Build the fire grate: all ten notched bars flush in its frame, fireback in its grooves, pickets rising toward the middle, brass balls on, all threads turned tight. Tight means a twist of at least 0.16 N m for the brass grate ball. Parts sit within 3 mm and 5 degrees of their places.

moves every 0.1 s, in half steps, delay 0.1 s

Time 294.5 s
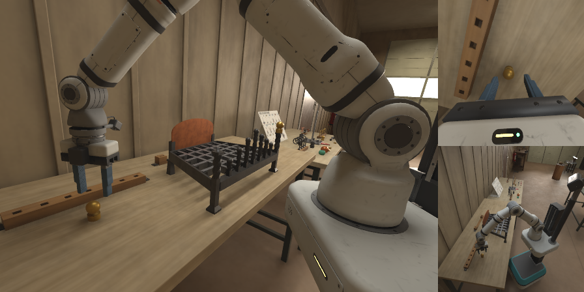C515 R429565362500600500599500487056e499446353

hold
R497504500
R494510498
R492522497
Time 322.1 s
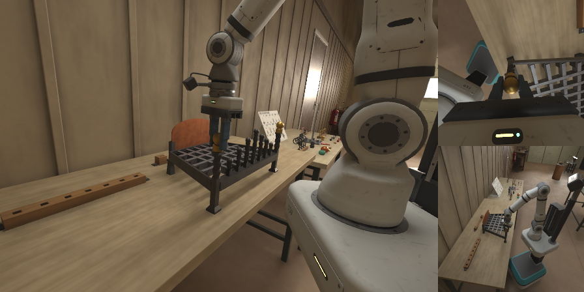C515 R502536379499600500458500591031e562413348

R502500501498622499500
R501500498498622499500
R501500498500624500500
R501500498500624500500
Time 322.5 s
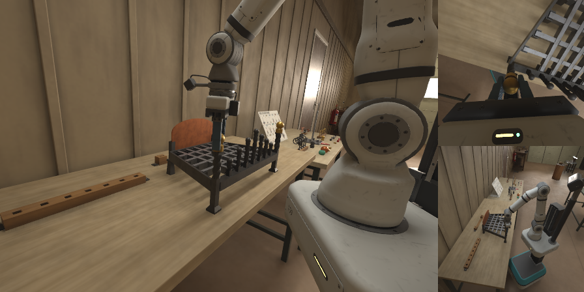C515 R502536379499600500544500590031e562413348

R501500498500622500500
R501500498500622500500
R501500498500624500500
R501500498500624500500
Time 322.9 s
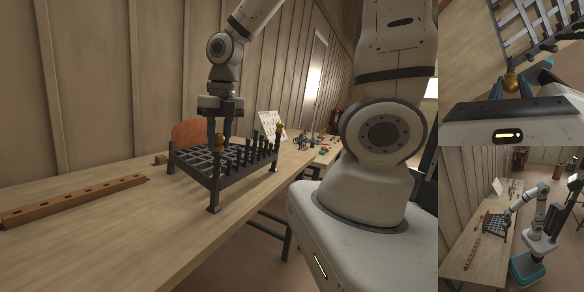C515 R502536380499600500598501522031e562413348

R501500498500624500500
R501500498500622500500
R501500498500622500500
R500500500500624500500
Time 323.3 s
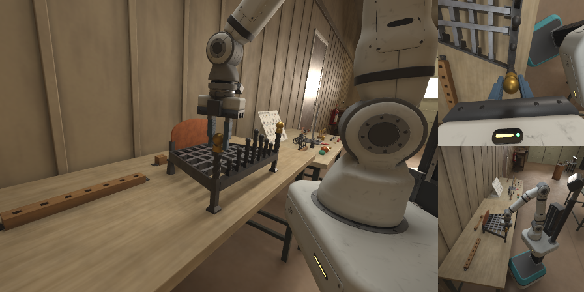C515 R502536380499600500578501437031e562413348

R500500500500624500500
R500500500500622500500
R500500500500602500500
R500500500500578500500
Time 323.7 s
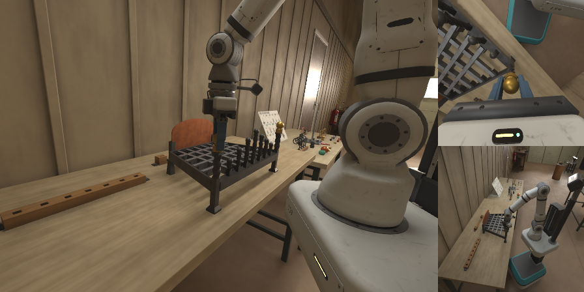C515 R502536379499600500501500400031e562413348

R500500500500546500500
hold
hold
R500500500500500500510
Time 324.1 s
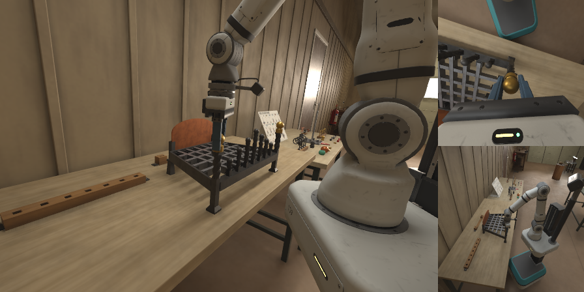C515 R502536379499600500474500404031e562413348

R500500500500500500509
hold
hold
R500500500500498500500
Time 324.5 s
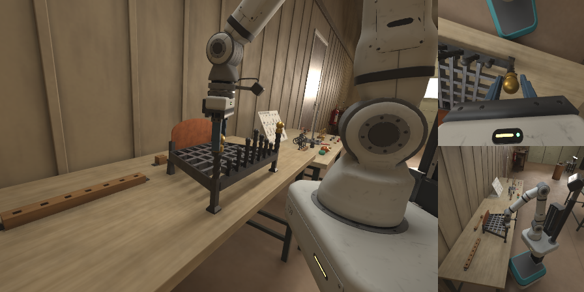C515 R502536379499600500474500404040e562413348

R500500500500480500500
R500500500500456500500
R500500500500424500500
R500498500500398500500
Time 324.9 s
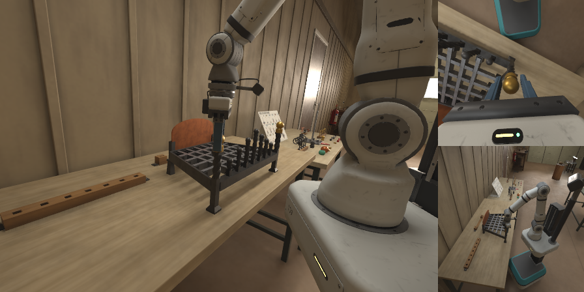C515 R502536379499600500504500400040e562413349

R500498500500386500500
R500500500500382500500
R500500500500380500500
R500500500500380500500
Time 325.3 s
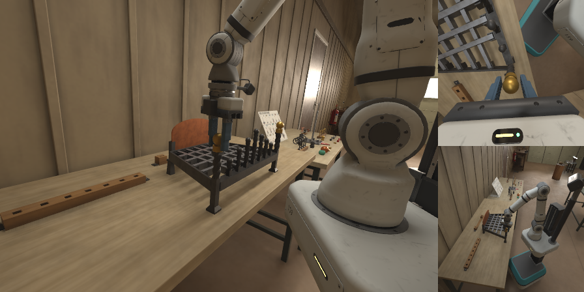C515 R502536379499600500578501437040e562413348

R500500500500382500500
R500500500498382499500
R500500500498380499500
R500500500500380500500
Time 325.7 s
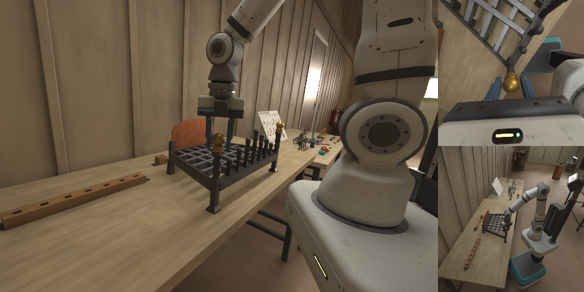C515 R502536379500600500598500519040e562413349

R500500500500382500500
R500498500500382500500
R500500500500380500500
R500500500500380500500
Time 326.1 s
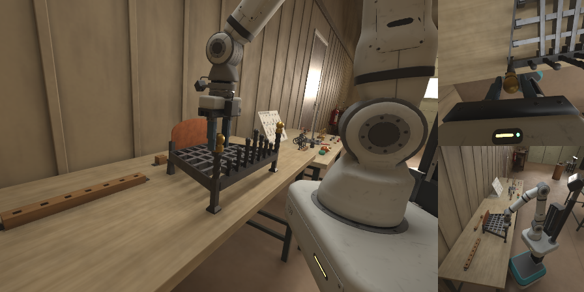C515 R502536379499600500549500587040e562413348

R500500500500382500500
R500500500500382500500
R500500500500380500500
R500498500500380500500
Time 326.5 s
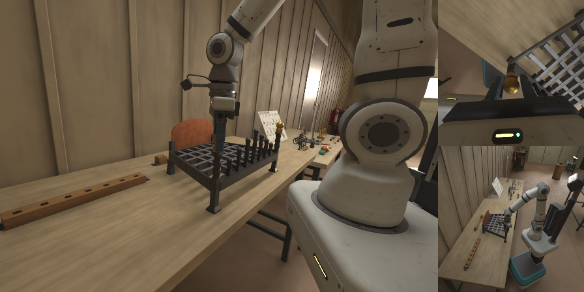C515 R502536379499600500465500594040e562413348

R500500500500382500500
R500500500500382500500
R500500500500380500500
R500500500500382500500
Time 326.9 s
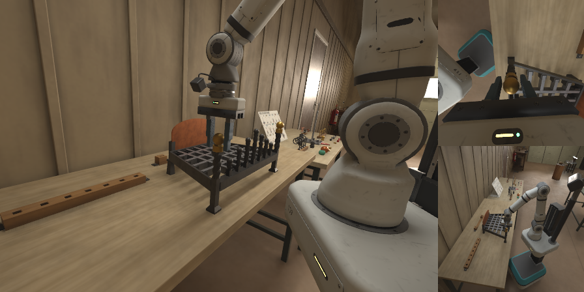C515 R502536379499600500406499534040e562413348

R502500501500400500500
R500500500500426500460
R500498500500456500500
hold
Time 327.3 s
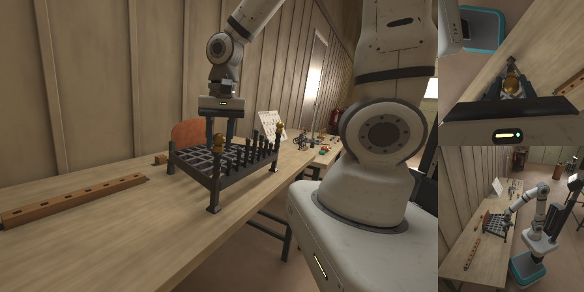C515 R502536379500600500402500478038e562413348

hold
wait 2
R500500500500502500500
R500500500500518500500
R500500500500542500500
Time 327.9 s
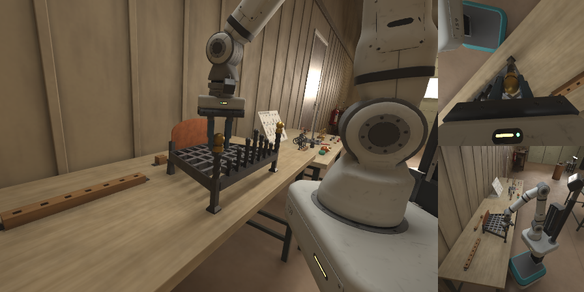C515 R502536379500600500402500479031e562413348

R500500500500572500500
R500500500500596500500
R500500500500610500500
R500500500500614500500
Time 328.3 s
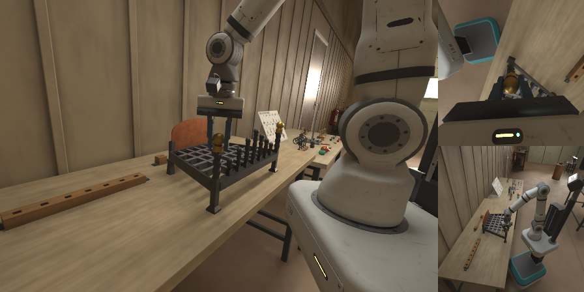C515 R502536379499600500406500534031e562413348

R500500500500614500500
R500500500500612500500
R500500500500612500500
R500500500500614500500
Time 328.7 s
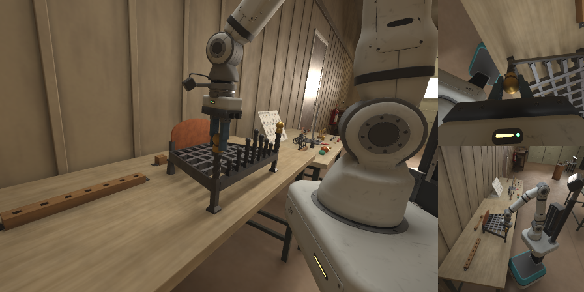C515 R502536379499600500462500592031e562413349

R500500500500614500500
R500500500500612500500
R500500500500612500500
R501500498500614500500
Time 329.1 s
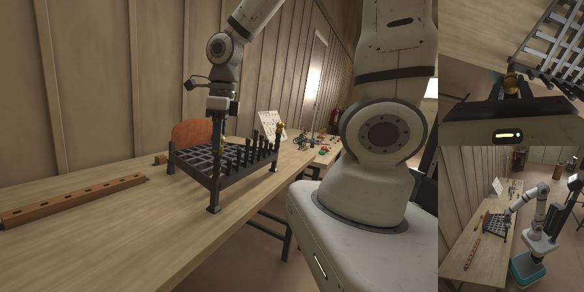C515 R502536379499600500542501591031e562413349

R501500498500614500500
R501500498500614500500
R501500498498612499500
R501500498498612499500
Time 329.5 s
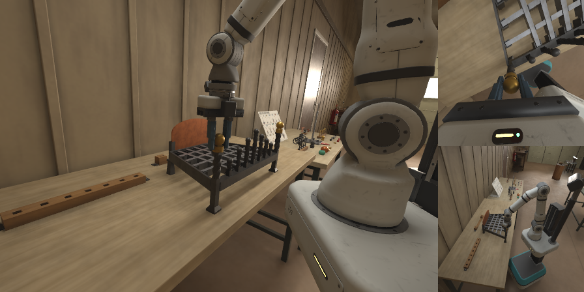C515 R502536380499600500595501531031e562413349

R501500498500614500500
R500500500501614498500
R500500500500614500500
R500500500500612500500
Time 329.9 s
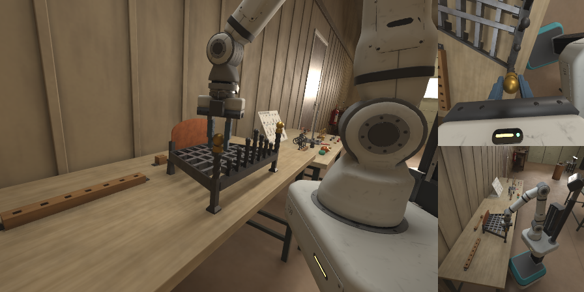C515 R502536380499600500587501451031e562413349

R500500500498602499500
R500500500500588500500
R500500500500572500500
R500500500498558499500
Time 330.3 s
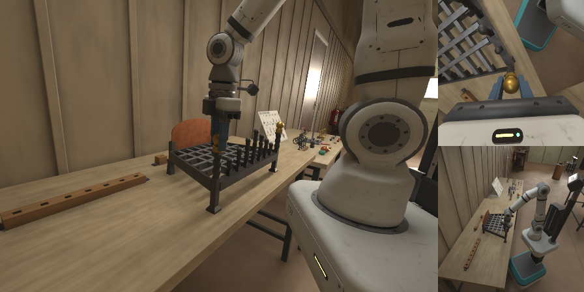C515 R502536379499600500535500406031e562413348

R500500500498546499500
R500500500500536500500
R500500500500522500500
hold
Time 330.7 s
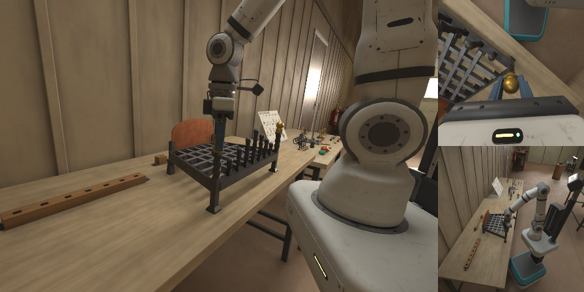C515 R502536379499600500506500400031e562413348

hold
R500500500500502500517
hold
hold
hold
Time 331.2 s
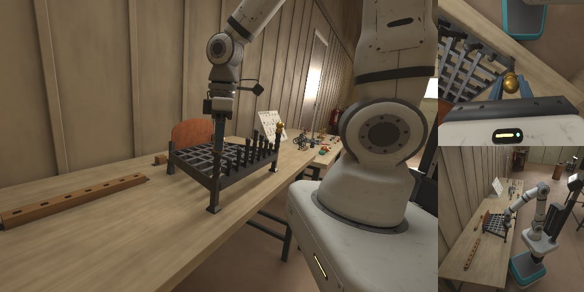C515 R502536379499600500504500400037e562413349

hold
hold
hold
R500496500
R500488500500500500532
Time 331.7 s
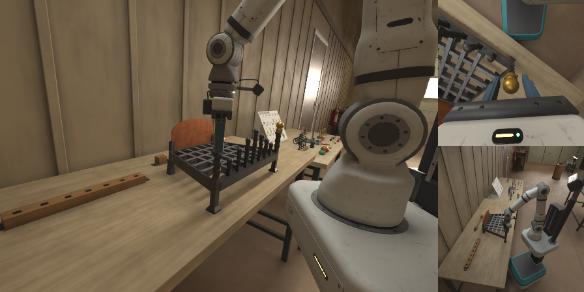C515 R502536379499600500504500400048e562413348

R500468500
R500446500
R500428500
R500420500
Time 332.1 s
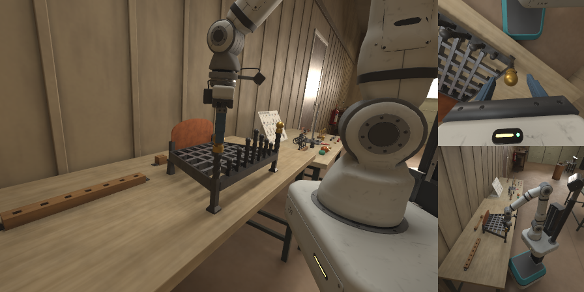C515 R502526379499600500504500400076e569412345

R500422500
R499428502
R499448502
R500472500
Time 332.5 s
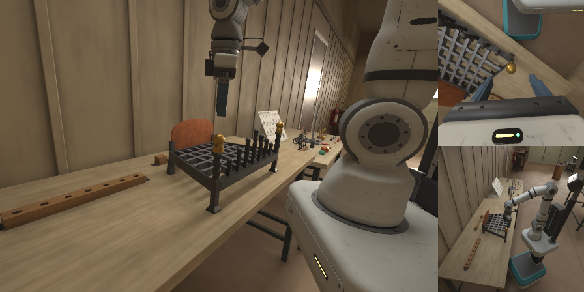C515 R502511379499600500504500400080e577412341

R500490500
hold
hold
hold
